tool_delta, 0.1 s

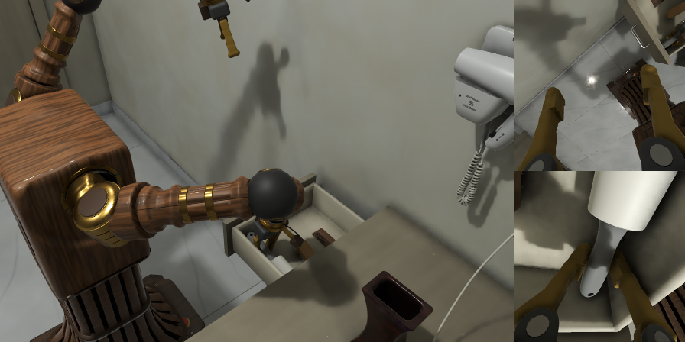R 20 961 803, -18 98 5, -78 -11 -62, 24. L -71 506 1125, 25 97 6, 23 0 -97, 100. Camera 996, 0 65 76, 100 0 0

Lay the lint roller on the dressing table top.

R499503464500479498476 L500500500
